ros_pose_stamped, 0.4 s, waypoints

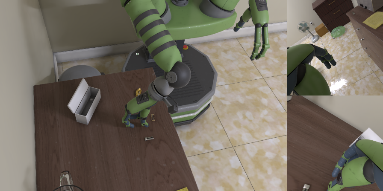R 682 -396 31, 0 2 -100, -14 -99 -2, 18, tips 15 16 146, 15 66 144, 5 34 83. L 577 -17 247, 0 0 -100, -100 0 0, 118, tips 15 27 141, 23 -110 144, 6 -110 144. Camera 1190 -554 866, -59 19 -78, 25 97 5
right_pose: {position: {x: 0.6824, y: -0.3963, z: 0.0311}, orientation: {x: -0.998, y: 0.068, z: -0.002, w: 0.009}}
right_gripper: {position: 0.0184}
right_thumb: {thumb_x: 0.0147, thumb_y: 0.0163, thumb_z: 0.1464}
right_index: {index_x: 0.0155, index_y: 0.0656, index_z: 0.1435}
right_middle: {middle_x: 0.0053, middle_y: 0.0337, middle_z: 0.0826}
left_pose: {position: {x: 0.5771, y: -0.0166, z: 0.2471}, orientation: {x: 0.707, y: -0.707, z: -0.001, w: 0.000}}
left_gripper: {position: 0.1181}
left_thumb: {thumb_x: 0.0151, thumb_y: 0.0275, thumb_z: 0.1409}
left_index: {index_x: 0.0232, index_y: -0.1102, index_z: 0.1438}
left_middle: {middle_x: 0.0061, middle_y: -0.1103, middle_z: 0.1437}

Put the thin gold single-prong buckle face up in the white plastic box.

right_pose: {position: {x: 0.6431, y: -0.3273, z: 0.0458}, orientation: {x: -0.998, y: 0.058, z: -0.001, w: 0.005}}
right_gripper: {position: 0.0128}
right_thumb: {thumb_x: 0.0154, thumb_y: 0.0146, thumb_z: 0.1444}
right_index: {index_x: 0.0154, index_y: 0.0656, index_z: 0.1435}
right_middle: {middle_x: 0.0058, middle_y: 0.0346, middle_z: 0.0837}
left_pose: {position: {x: 0.5770, y: -0.0164, z: 0.2472}, orientation: {x: 0.707, y: -0.707, z: -0.001, w: 0.000}}
